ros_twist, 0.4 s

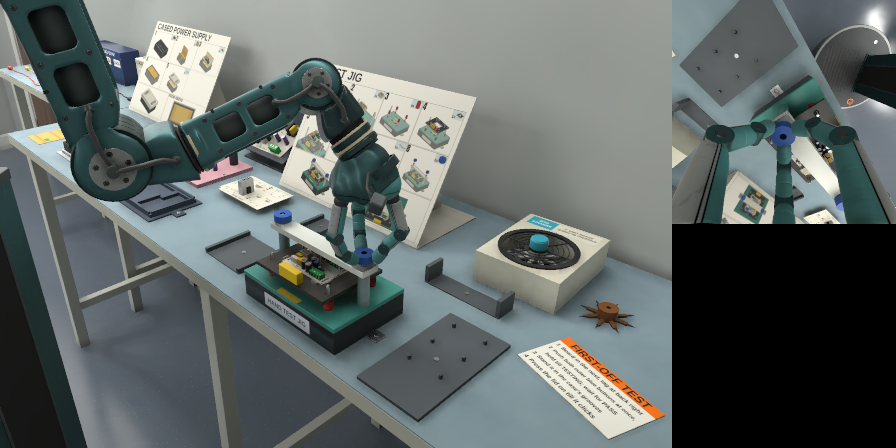R 436 88 138, 0 1 -100, -94 35 0, 22, tips 0 -20 151, 16 9 150, -16 9 151. Base. Camera 427 -644 567, -4 88 -46, 100 4 -1

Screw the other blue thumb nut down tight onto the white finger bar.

twist: {linear: {x: 0.001, y: -0.001, z: 0.000}, angular: {x: -0.01, y: -0.01, z: -0.77}}
gripper: {position: 0.008}
thumb: {thumb_x: 0.000, thumb_y: 0.000, thumb_z: 0.000}
index: {index_x: 0.000, index_y: 0.000, index_z: 0.000}
middle: {middle_x: 0.000, middle_y: 0.003, middle_z: 0.000}
cmd_vel: {linear: {x: 0.000, y: 0.000}, angular: {z: 0.000}}
